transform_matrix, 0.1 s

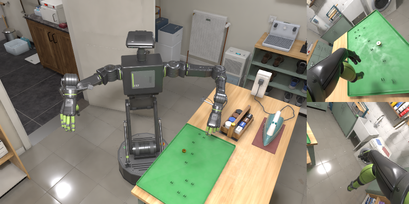R 521 -397 350, 0 0 -100, 99 -16 0, 96, tips 15 -12 123, 21 106 124, 4 106 125, -13 107 122, -28 104 102. L 477 381 131, 1 1 -100, -87 49 0, 34, tips 15 -22 124, 24 -71 126, 6 -71 125, -10 -40 66, -21 -39 59. Base. Camera 1485 -104 1256, -76 10 -64, 12 99 0
right matrix: 0.164 0.986 0.001 0.521 0.986 -0.164 -0.002 -0.397 -0.002 0.001 -1.000 0.350; gripper: 0.096; thumb: 0.015 -0.012 0.123; index: 0.021 0.106 0.124; middle: 0.004 0.106 0.125; ring: -0.013 0.107 0.122; little: -0.028 0.104 0.102
left matrix: -0.493 -0.870 0.007 0.477 -0.870 0.493 0.011 0.381 -0.012 -0.001 -1.000 0.131; gripper: 0.034; thumb: 0.015 -0.022 0.124; index: 0.024 -0.071 0.126; middle: 0.006 -0.071 0.125; ring: -0.010 -0.040 0.066; little: -0.021 -0.039 0.059
base: 0.000 0.000 0.000

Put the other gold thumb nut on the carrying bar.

left matrix: -0.351 -0.936 0.012 0.487 -0.936 0.351 0.002 0.349 -0.006 -0.011 -1.000 0.122; thumb: 0.015 -0.023 0.124; ring: -0.010 -0.041 0.065
